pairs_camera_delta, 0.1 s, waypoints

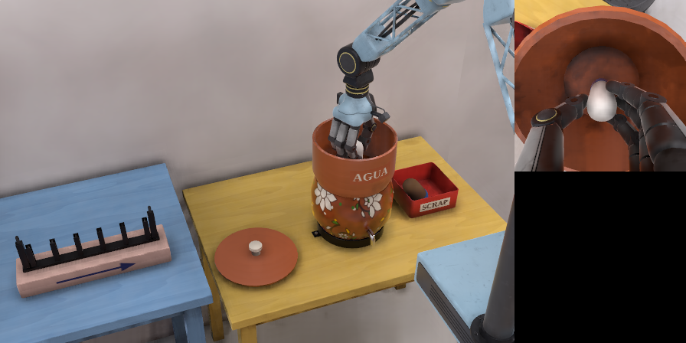R 269 -63 1773, 5 80 59, -75 42 -51, 45, tips 0 -32 179, 30 17 178, 0 36 181, -30 16 177. Camera 1286, -5 -81 -59

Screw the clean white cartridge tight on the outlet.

position x=-1 y=+2 z=-1 rotation rx=+0.4 ry=+11.4 rz=+8.3 grip=-14 thumb thumb_x=+0 thumb_y=+10 thumb_z=-3 index index_x=+0 index_y=-2 index_z=+1 middle middle_x=+0 middle_y=-10 middle_z=-3 ring ring_x=+0 ring_y=-1 ring_z=+1
